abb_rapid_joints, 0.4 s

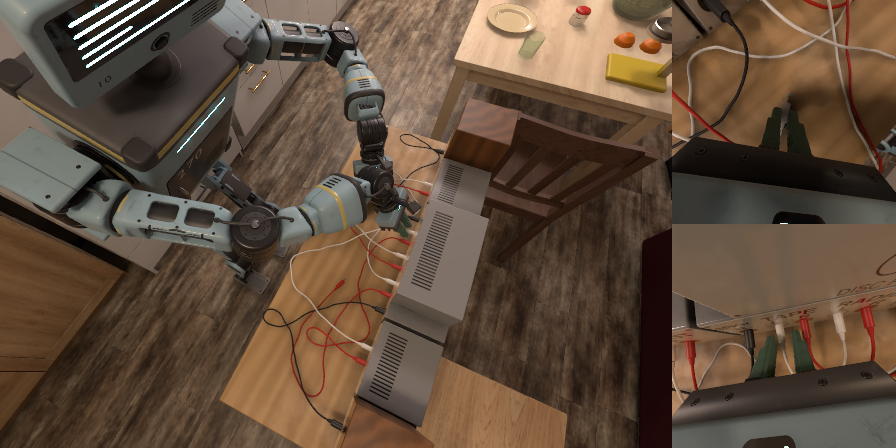R joints 102 -12 -93 50 48 -66 70, 648 107 52, 54 2 -84, 4 -100 0, 22. L joints 85 53 -79 107 68 -52 -2, 519 189 22, 29 -41 -86, -82 -57 0, 10. Torso joints 399. Base. Camera 641 -306 844, -21 39 -90, 90 43 -2
T_ROB_R: MoveAbsJ [102.3,-12.0,-93.5,49.7,48.1,-66.3,69.7], vmax, fine, tool0;
T_ROB_R: g_MoveTo 21.9;
T_ROB_L: MoveAbsJ [85.5,53.2,-78.7,107.2,68.3,-51.6,-1.6], vmax, fine, tool0;
T_ROB_L: g_MoveTo 10.2;
Set_torso [399.1];
Set_base [0.0,0.0,0.0];

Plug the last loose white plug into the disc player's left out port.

T_ROB_R: MoveAbsJ [106.5,5.9,-94.4,78.4,51.2,-67.1,65.2], vmax, fine, tool0;
T_ROB_L: MoveAbsJ [90.4,50.5,-74.8,114.8,60.3,-63.5,23.6], vmax, fine, tool0;
T_ROB_L: g_MoveTo 0.2;
Set_base [-0.1,0.0,0.0];
